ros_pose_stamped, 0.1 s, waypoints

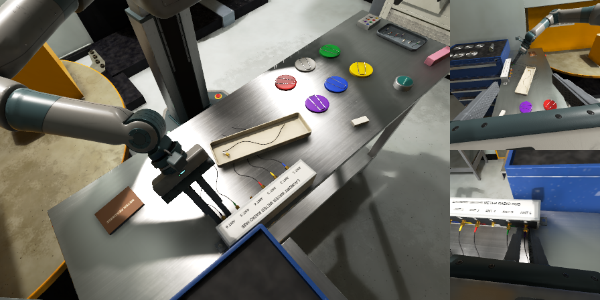R 717 -393 28, 64 9 -76, -8 -98 -18, 15. L 645 162 293, -6 -92 -38, -100 4 5, 128. Camera 901 -472 600, -46 30 -84, 67 74 -10
right_pose: {position: {x: 0.7172, y: -0.3933, z: 0.0282}, orientation: {x: -0.937, y: 0.068, z: -0.336, w: 0.073}}
right_gripper: {position: 0.0154}
left_pose: {position: {x: 0.6453, y: 0.1619, z: 0.2930}, orientation: {x: 0.585, y: -0.591, z: 0.371, w: 0.413}}
left_gripper: {position: 0.1280}

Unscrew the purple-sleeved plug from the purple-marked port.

right_pose: {position: {x: 0.7174, y: -0.3948, z: 0.0322}, orientation: {x: -0.899, y: 0.129, z: -0.335, w: 0.250}}
left_pose: {position: {x: 0.6464, y: 0.1627, z: 0.2922}, orientation: {x: 0.585, y: -0.591, z: 0.371, w: 0.413}}
